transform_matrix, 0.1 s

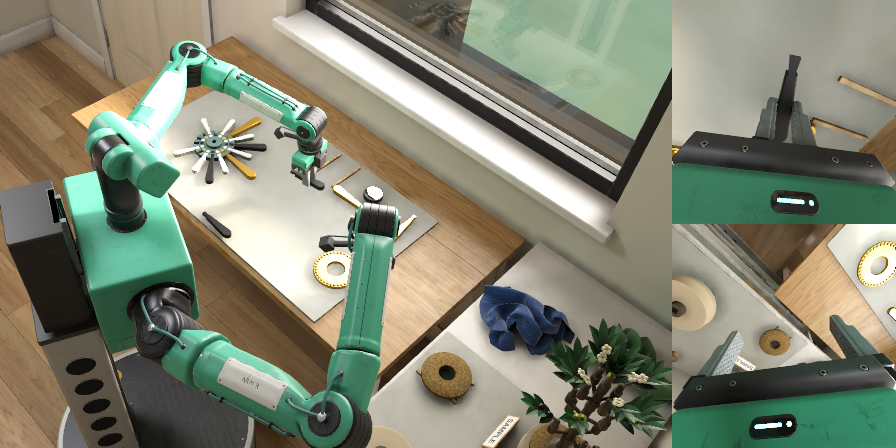R 477 -281 1111, 1 1 -100, 22 98 1, 110. L 579 291 851, 1 0 -100, 82 58 1, 18. Base. Camera 12 -1039 2317, 29 59 -75, 92 -38 6
right matrix: -0.975 0.222 0.009 0.477 0.222 0.975 0.006 -0.281 -0.008 0.008 -1.000 1.111; gripper: 0.110
left matrix: -0.576 0.818 0.013 0.579 0.818 0.576 -0.001 0.291 -0.008 0.010 -1.000 0.851; gripper: 0.018
base: 0.000 0.000 0.000

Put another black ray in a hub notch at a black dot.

right matrix: -0.975 0.222 0.009 0.477 0.222 0.975 0.005 -0.281 -0.008 0.007 -1.000 1.111
left matrix: -0.816 0.578 0.012 0.553 0.579 0.816 0.003 0.351 -0.008 0.010 -1.000 0.851; gripper: 0.008
